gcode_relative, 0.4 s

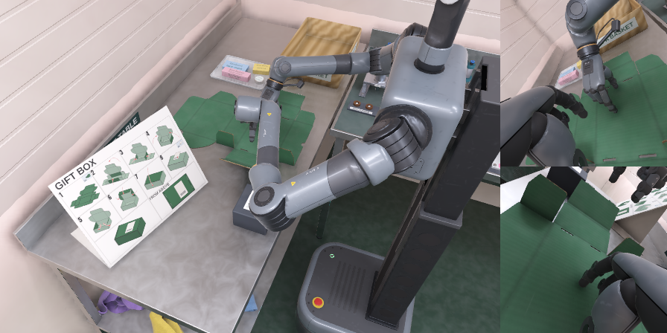R 516 -234 17, 0 1 -100, 27 96 1, 50, tips 17 0 123, 27 89 125, 6 44 74, -13 41 66. L 511 -53 147, 4 -8 -100, -39 92 -9, 53, tips 17 1 124, 28 -94 125, 6 -44 75, -13 -40 67. Base. Camera 125 924 1099, 25 -63 -74, -93 -37 0

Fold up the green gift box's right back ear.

T1 G91 G1 X0.0 Y0.0 Z0.0 A0.0 B0.0 C0.0 S52.0
T2 G91 G1 X0.3 Y-0.7 Z-0.8 A0.0 B0.0 C0.0 S55.0
T2 M100 (thumb) -0.2 2.3 0.6
T2 M100 (index) -0.1 -3.1 0.1
T2 M100 (middle) 0.0 -0.4 5.0
T2 M100 (ring) 0.0 0.5 2.0
